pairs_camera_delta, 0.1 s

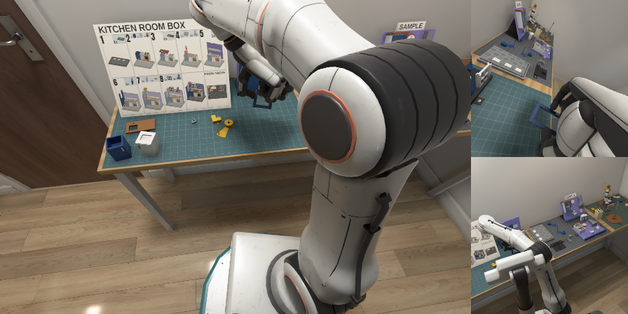R 85 -177 650, -1 56 83, 99 14 -8, 29, tips 24 32 156, 23 101 157, 9 63 92, -15 60 82, -31 58 75. Base. Camera 581, 0 -56 -83

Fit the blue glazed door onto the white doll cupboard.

position x=+60 y=-4 z=+3 rotation rx=-0.1 ry=-0.7 rz=-2.0 grip=-15 thumb thumb_x=+1 thumb_y=+16 thumb_z=-5 index index_x=+2 index_y=-16 index_z=-6 middle middle_x=+0 middle_y=+1 middle_z=-1 ring ring_x=+0 ring_y=+1 ring_z=-1 little little_x=+0 little_y=+0 little_z=-1 | base forward=+0 left=+0 turn_left=+0.0
